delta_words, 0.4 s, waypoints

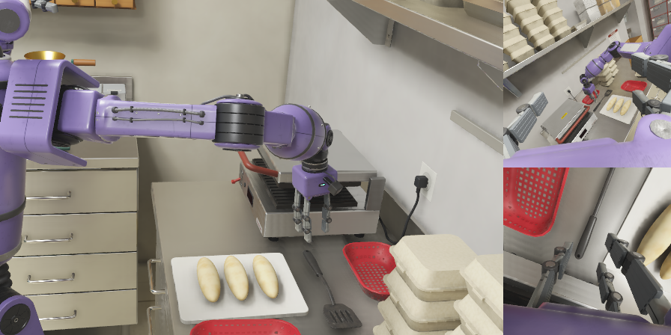R 220 752 1358, 12 99 1, -93 11 -35, 49. L -423 243 1574, 85 7 -53, -53 25 -81, 128. Camera 880, 3 40 91, 100 -8 0

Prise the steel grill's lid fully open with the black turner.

R right 11 down 93 away 6 cw 5 tipleft 7 L right 0 tipaway 0
